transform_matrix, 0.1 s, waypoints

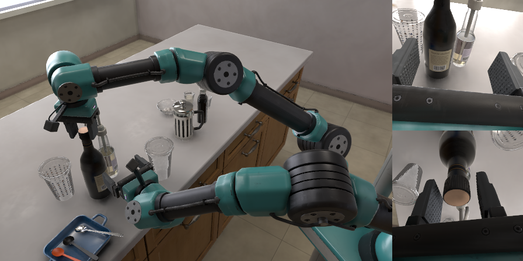R 750 -409 253, -1 0 -100, 87 -50 -1, 47. L 675 -302 169, 34 -94 0, -94 -34 0, 94. Camera 740 334 783, -33 -72 -61, -91 41 1
right matrix: 0.497 0.868 -0.011 0.750 0.868 -0.497 -0.003 -0.409 -0.008 -0.008 -1.000 0.253; gripper: 0.047
left matrix: -0.001 -0.942 0.335 0.675 -0.005 -0.335 -0.942 -0.302 1.000 -0.003 -0.004 0.169; gripper: 0.094

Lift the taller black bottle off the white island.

right matrix: 0.500 0.866 -0.009 0.750 0.866 -0.500 0.006 -0.409 0.001 -0.010 -1.000 0.253; gripper: 0.007
left matrix: -0.001 -0.942 0.335 0.675 -0.006 -0.335 -0.942 -0.302 1.000 -0.003 -0.005 0.170
